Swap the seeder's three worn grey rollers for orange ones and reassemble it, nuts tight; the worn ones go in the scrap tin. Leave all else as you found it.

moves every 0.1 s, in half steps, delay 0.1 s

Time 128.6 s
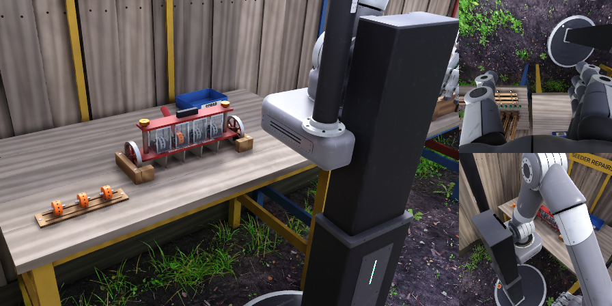C528 R675595543500600500417500445146t500414677i530583679m500583679r470583679e598472512

R434504574500482500500t500508499i500490499m500490499r500490499
R431504581500480500500t500507500i500489500m500489500r500489500
R430504583500478500500t500506500i500488500m500488500r500488500
R429504582500478500500t500507500i500488500m500488500r500488500
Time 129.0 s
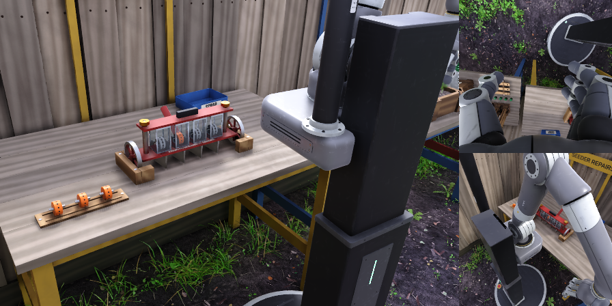C528 R660596560500600500426500433122t500424676i530569678m500569678r470569678e593470514

R427504583501480502500t500508499i500488500m500488500r500488500
R429504582501480502500t500508499i500488500m500488500r500488500e494502515
R429504582501478502500t500509499i500488500m500488500r500488500
R428504580500478500500t500510500i500488500m500488500r500488500
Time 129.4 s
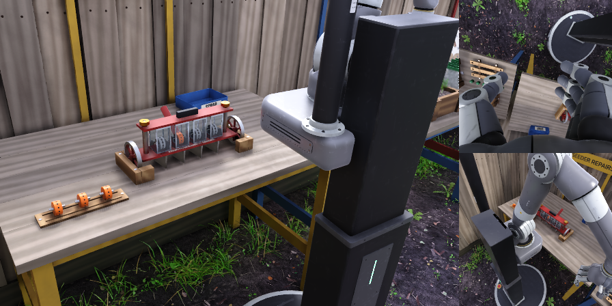C528 R645597578500600499437500422098t500433676i530554678m500554678r470554678e590470518

R422504577500478500500t500511500i500488500m500488500r500488500
R419504571501478502500t500511500i500488500m500488500r500488500
R416504566503478501500t500511500i500488500m500488500r500488500
R414504563503476501500t500511500i500495500m500495500r500495500
